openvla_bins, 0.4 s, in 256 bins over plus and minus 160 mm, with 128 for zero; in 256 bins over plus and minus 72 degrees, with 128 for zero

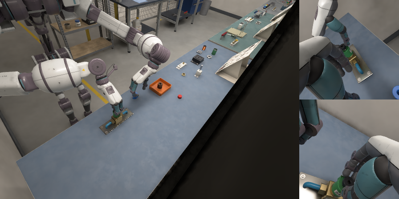R -193 52 833, -10 65 75, 61 64 -47, 21, tips 20 36 154, 34 76 154, 9 77 155. L -62 -58 894, -9 66 75, 73 -47 50, 52, tips 21 -22 153, 30 -94 155, 6 -94 155. Camera 804, 9 -65 -75

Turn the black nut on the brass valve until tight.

128 128 128 131 108 105 66 129 122 128 128 133 128 128 134 128 128 128 128 128 128 128 112 128 128 128 128 128 128 128 128 128
